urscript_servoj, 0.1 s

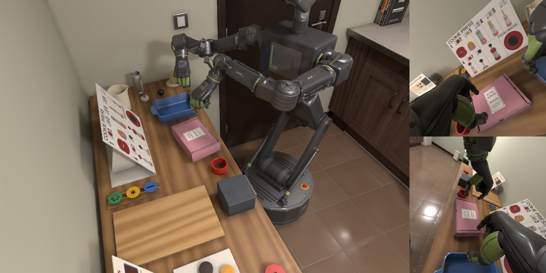R joints 35 61 -11 110 91 -84 -16, 440 -291 190, 1 11 -99, 66 74 9, 35, tips 15 12 125, 15 82 125, 6 43 74, -10 40 66, -21 39 60. L joints 91 0 -83 87 53 -87 75, 499 -128 188, 2 0 -100, -98 19 -2, 29, tips 15 -16 124, 14 -77 126, 7 -43 74, -10 -40 66, -21 -39 60. Torso joints 441. Base. Camera 1098 662 942, -45 -58 -68, -76 65 -6
servoj([0.6115, 1.0576, -0.1845, 1.9154, 1.5930, -1.4655, -0.2780]) # right
rq_move(162) # right
set_thumb([0.015, 0.012, 0.125]) # right
set_index([0.015, 0.082, 0.125]) # right
set_middle([0.006, 0.043, 0.074]) # right
set_ring([-0.010, 0.040, 0.066]) # right
set_little([-0.021, 0.039, 0.060]) # right
servoj([1.5884, -0.0006, -1.4541, 1.5182, 0.9334, -1.5136, 1.3046]) # left
rq_move(178) # left
set_thumb([0.015, -0.016, 0.124]) # left
set_index([0.014, -0.077, 0.126]) # left
set_middle([0.007, -0.043, 0.074]) # left
set_ring([-0.010, -0.040, 0.066]) # left
set_little([-0.021, -0.039, 0.060]) # left
set_torso([0.441])
set_base([0.000, 0.000, 0.0000])

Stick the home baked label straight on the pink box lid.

halt
